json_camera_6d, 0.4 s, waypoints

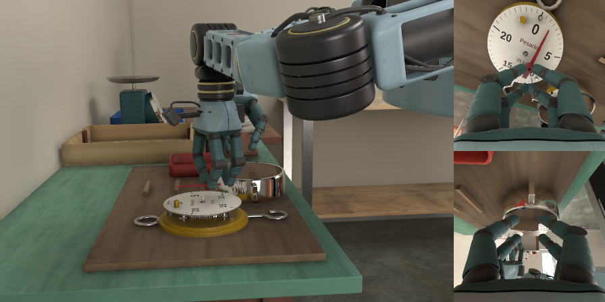R 31 -20 1004, 7 90 -43, 99 -3 10, 30, tips 19 -23 131, 19 23 131, -19 23 131, -19 -23 131. L -14 47 813, 2 98 20, -46 -17 87, 6, tips 18 11 130, 19 -12 130, -19 -6 130, -19 3 130. Base. Camera 290, -2 -98 -21
{"right": {"position": [0.031, -0.020, 1.004], "rotation": [-0.072, 0.434, 0.898, 0.995, -0.032, 0.095], "gripper": 0.030, "thumb": [0.019, -0.023, 0.131], "index": [0.019, 0.023, 0.131], "middle": [-0.019, 0.023, 0.131], "ring": [-0.019, -0.023, 0.131]}, "left": {"position": [-0.014, 0.047, 0.813], "rotation": [-0.886, 0.115, -0.450, -0.464, -0.168, 0.870], "gripper": 0.006, "thumb": [0.018, 0.011, 0.130], "index": [0.019, -0.012, 0.130], "middle": [-0.019, -0.006, 0.130], "ring": [-0.019, 0.003, 0.130]}, "base": [0.000, 0.000, 0.000]}

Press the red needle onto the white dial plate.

{"right": {"position": [0.034, -0.002, 1.017], "rotation": [-0.063, 0.444, 0.894, 0.996, -0.035, 0.088], "gripper": 0.030, "thumb": [0.019, -0.023, 0.131], "index": [0.019, 0.023, 0.131], "middle": [-0.019, 0.023, 0.131], "ring": [-0.019, -0.023, 0.131]}, "left": {"position": [-0.015, 0.048, 0.811], "rotation": [-0.886, 0.113, -0.450, -0.464, -0.170, 0.869], "gripper": 0.000, "thumb": [0.018, -0.012, 0.117], "index": [0.020, 0.023, 0.106], "middle": [-0.019, 0.027, 0.106], "ring": [-0.019, -0.030, 0.103]}, "base": [0.000, 0.000, 0.000]}
